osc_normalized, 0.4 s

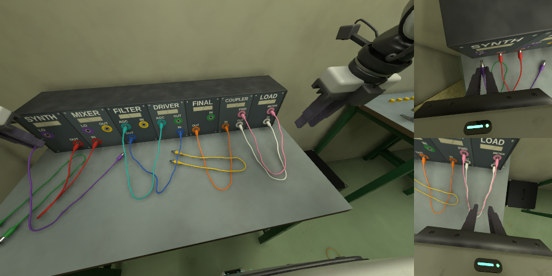R 428 -344 216, 29 0 -96, 0 -100 0, 30. L 557 544 111, 29 1 -96, 4 -100 0, 13. Base. Head -8 45. Camera 151 -11 471, 70 -9 -71, -13 -99 0

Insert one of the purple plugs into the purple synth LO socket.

[0.000, 0.000, 0.000, 0.000, 0.000, 0.000, 0.53, 0.104, 0.007, -0.002, 0.001, 0.000, 0.014, 1.00, 0.000, 0.000, 0.000, 0.000, 0.000]
